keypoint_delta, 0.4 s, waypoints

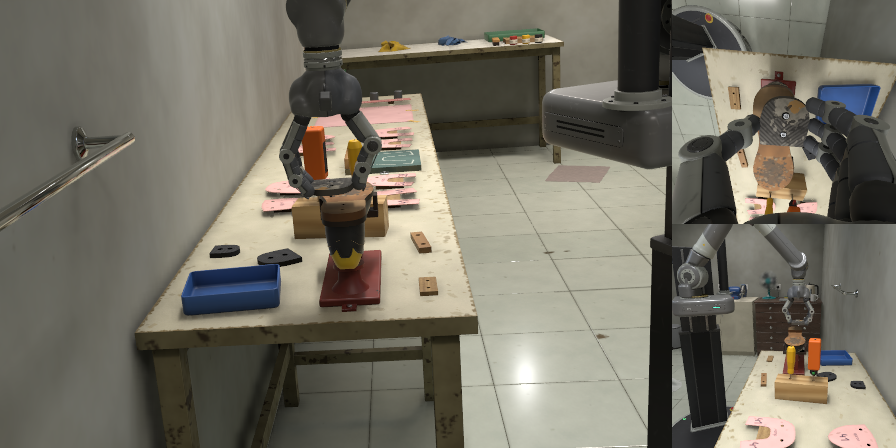R -32 309 1331, -1 100 0, -100 -1 4, 63, tips 0 -43 175, 30 36 177, 0 43 178, -30 40 178. Base. Camera 518, -2 28 96, 100 8 0

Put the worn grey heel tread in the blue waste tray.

R413494521486499502515499497t500515497i500496499m500489498r500492498 B500500500
